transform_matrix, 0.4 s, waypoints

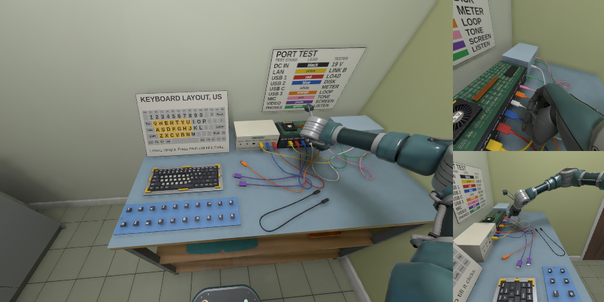R 639 -444 88, 48 1 -88, 0 -100 -1, 0, tips 18 38 107, 19 57 108, 6 43 74, -10 40 66, -21 40 60. Base. Head -4 45. Camera 135 -11 571, 70 -5 -71, -7 -100 0
matrix: 0.878 0.002 0.479 0.639 -0.001 -1.000 0.007 -0.444 0.479 -0.007 -0.878 0.088; gripper: 0.000; thumb: 0.018 0.038 0.107; index: 0.019 0.057 0.108; middle: 0.006 0.043 0.074; ring: -0.010 0.040 0.066; little: -0.021 0.040 0.060
base: 0.000 0.000 0.000
head: -0.070 0.786

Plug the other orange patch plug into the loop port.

matrix: 0.860 0.278 0.427 0.607 0.245 -0.961 0.130 -0.307 0.446 -0.007 -0.895 0.083; gripper: 0.014; thumb: 0.017 0.027 0.107; index: 0.017 0.068 0.108; little: -0.021 0.040 0.059
